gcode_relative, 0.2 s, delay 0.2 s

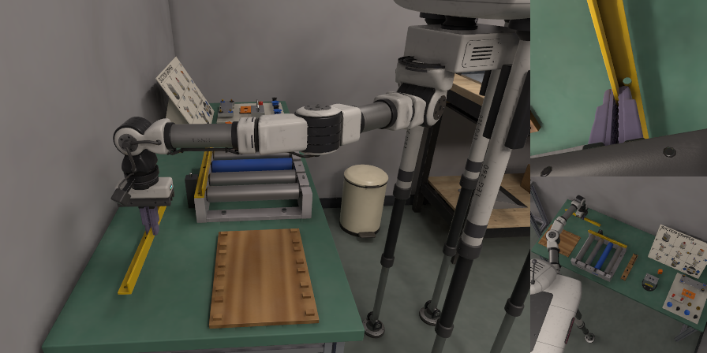R 928 60 64, 1 0 -100, 97 -23 0, 3. Base. Camera 846 779 553, -22 -86 -47, -97 25 -1

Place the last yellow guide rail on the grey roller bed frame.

G91 G1 X-15.4 Y-7.8 Z23.7 A0.0 B-0.1 C-7.2 S0.4
